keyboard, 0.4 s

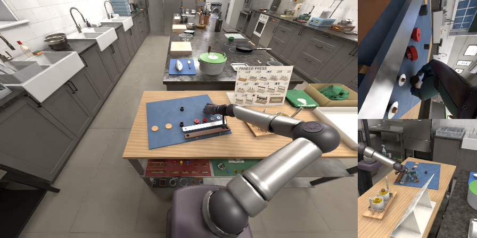R 223 634 648, 12 71 69, -98 0 18, 15, tips 15 25 124, 16 68 126, 6 43 75, -10 40 66, -21 39 59. Base. Head 0 48. Camera 1511, 0 74 67, 100 0 0

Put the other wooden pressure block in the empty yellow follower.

> x15 thumb 1 12 -3 index 1 -9 -3 middle 0 0 -4 ring 0 0 -4 little 1 0 -3
